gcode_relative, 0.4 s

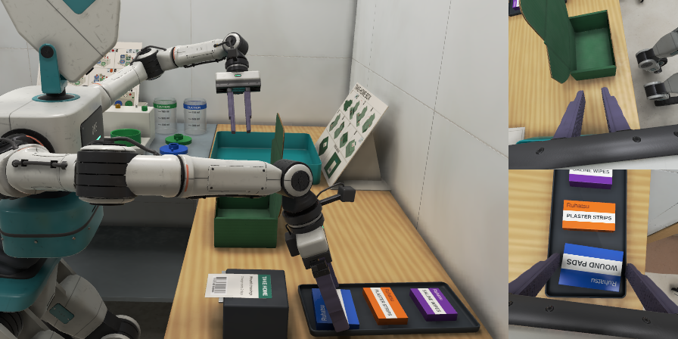R 652 -365 29, 37 -4 -93, -9 -100 1, 122. L 499 233 201, 5 -55 -83, -100 -1 -6, 31. Camera 431 -1148 564, 7 94 -33, 100 -7 3

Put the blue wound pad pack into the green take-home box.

T1 G91 G1 X-0.1 Y0.0 Z-0.3 A0.0 B0.0 C0.0 S117.7
